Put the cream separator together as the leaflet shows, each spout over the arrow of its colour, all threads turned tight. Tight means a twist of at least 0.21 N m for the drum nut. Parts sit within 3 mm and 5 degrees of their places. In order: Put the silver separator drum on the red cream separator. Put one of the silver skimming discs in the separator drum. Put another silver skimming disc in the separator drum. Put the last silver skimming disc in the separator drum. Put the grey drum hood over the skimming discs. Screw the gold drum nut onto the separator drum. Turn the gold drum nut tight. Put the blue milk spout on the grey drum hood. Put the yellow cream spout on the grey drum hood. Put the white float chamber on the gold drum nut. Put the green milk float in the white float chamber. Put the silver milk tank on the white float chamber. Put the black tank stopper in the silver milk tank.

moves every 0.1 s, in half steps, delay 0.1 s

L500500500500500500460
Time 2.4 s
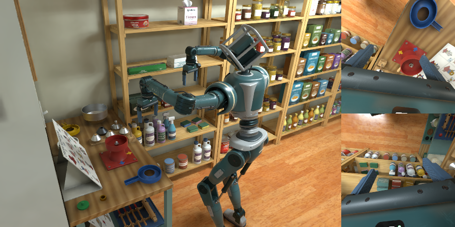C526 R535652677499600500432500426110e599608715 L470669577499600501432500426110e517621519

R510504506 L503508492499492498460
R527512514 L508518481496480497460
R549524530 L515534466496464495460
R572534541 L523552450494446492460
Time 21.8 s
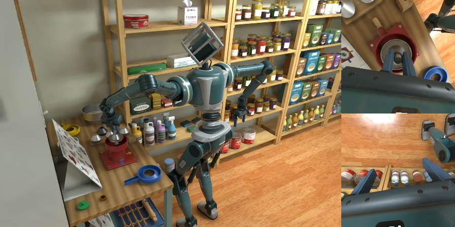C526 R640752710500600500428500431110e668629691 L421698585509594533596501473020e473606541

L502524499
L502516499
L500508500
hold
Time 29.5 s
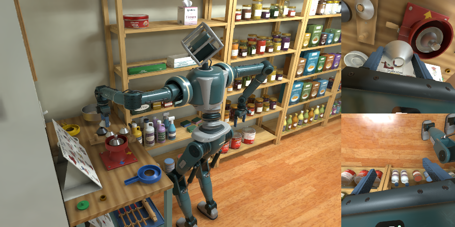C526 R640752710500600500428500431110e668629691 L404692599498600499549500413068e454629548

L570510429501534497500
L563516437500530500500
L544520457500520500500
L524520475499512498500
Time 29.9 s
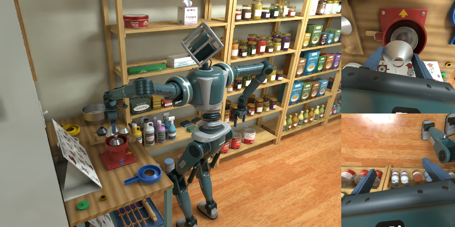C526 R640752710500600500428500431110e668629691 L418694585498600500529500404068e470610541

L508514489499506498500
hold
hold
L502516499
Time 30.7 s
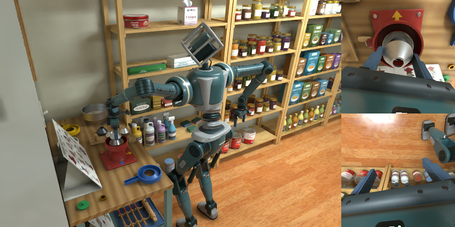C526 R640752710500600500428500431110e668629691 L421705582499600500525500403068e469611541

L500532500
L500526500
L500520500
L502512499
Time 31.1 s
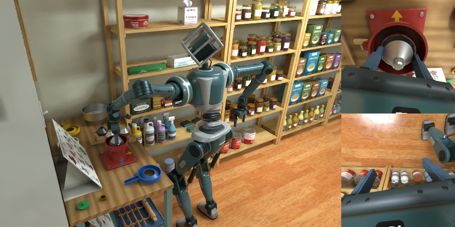C526 R640752710500600500428500431110e668629691 L421711582499600500525500403068e467613542

hold
L500500500
hold
L500500500500500500512
hold
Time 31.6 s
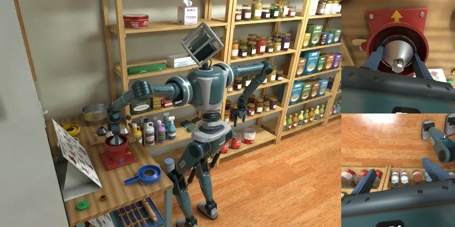C526 R640752710500600500428500431110e668629691 L421712582499600500525500403068e467614542

hold
hold
L500496500
L500480500
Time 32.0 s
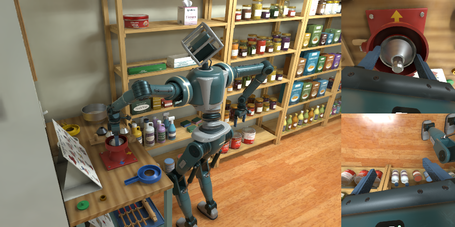C526 R640752710500600500428500431110e668629691 L421712582499600500525500403080e467614542

L498458501
L499428503
L495410509500500500508
L482430542
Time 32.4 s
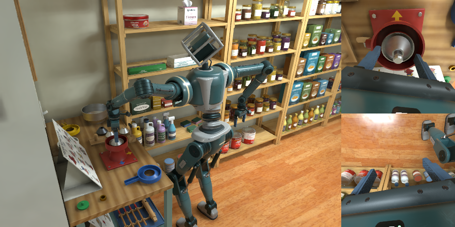C526 R640752710500600500428500431110e668629691 L421700583499600500525500403080e472609541

L468466577
L459492597
L457502602
L460508603
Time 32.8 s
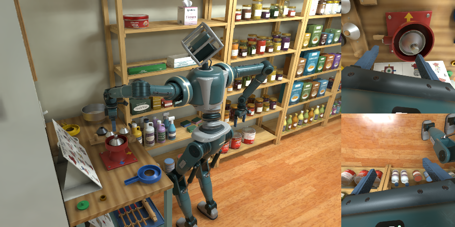C526 R640752710500600500428500431110e668629691 L415693596499600499525500403088e463616544

L460516603
L459528597e438668574
L461540596502500499500e451644592
L466554591500500500500
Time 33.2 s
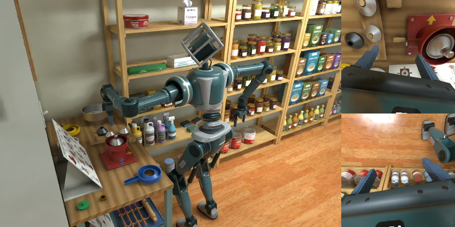C526 R640752710500600500428500431110e668629691 L406696617500600500525500403088e447647555

L470566583
L474574567
L480572551
L485558534
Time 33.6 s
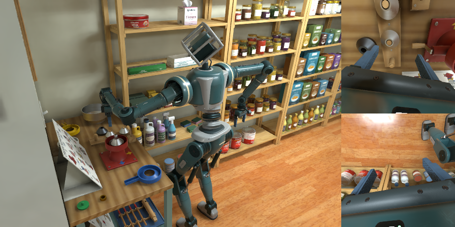C526 R640752710500600500428500431110e668629691 L399709634501600500526499403088e441665574

L491538518
L497518508
L499506503
hold
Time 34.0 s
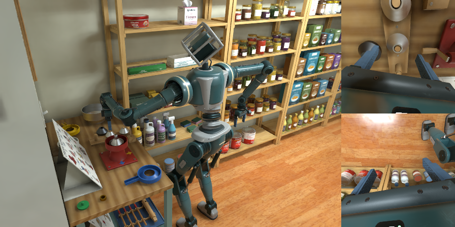C526 R640752710500600500428500431110e668629691 L397718639500600500526500403088e441670579

hold
L497512499
L497526499500502500500
L497542499
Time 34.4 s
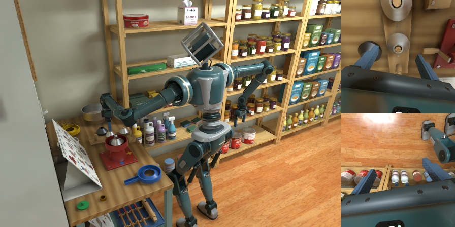C526 R640752710500600500428500431110e668629691 L397720639500600500525500403088e441670579

L498550501
L500554500
L502550499
L500538500
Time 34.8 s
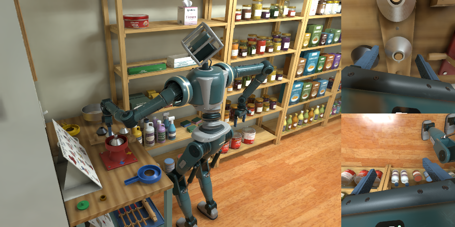C526 R640752710500600500428500431110e668629691 L396731639500600500525500403088e443674581

L500524500
L500512500
hold
L500500500
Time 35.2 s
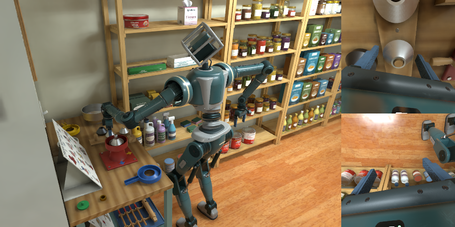C526 R640752710500600500428500431110e668629691 L396735639500600500525500403088e444675581

L500500500500500500469
hold
hold
hold
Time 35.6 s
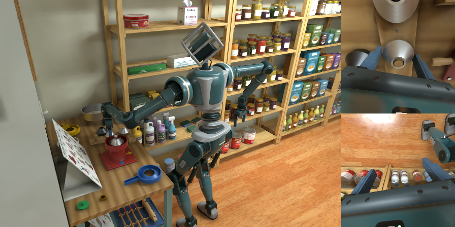C526 R640752710500600500428500431110e668629691 L396735639500600500525500403070e444675581

hold
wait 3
L500480500
L500458500
L498430501
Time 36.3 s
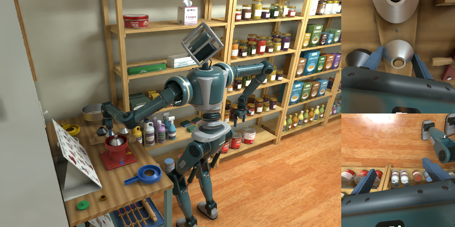C526 R640752710500600500428500431110e668629691 L397734639500600500525500403068e443675581

L499410498
L500398496
L505398487e488460484
L511404473e493456470
